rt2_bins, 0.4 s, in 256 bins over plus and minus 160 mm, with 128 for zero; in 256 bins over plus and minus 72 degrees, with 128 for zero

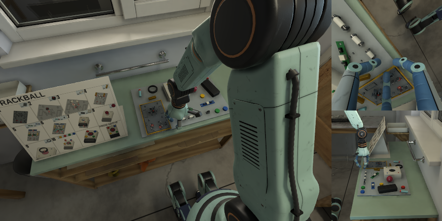R 369 33 49, -1 0 -100, -38 93 0, 32, tips 0 -24 147, 21 12 147, -21 12 146. Base. Head -17 57. Camera 46 189 698, 52 -16 -84, -30 -95 0

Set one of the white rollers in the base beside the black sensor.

0 138 114 129 128 127 46 198 128 128 128 128 128 128 128 128 128 128 128 128 128 128
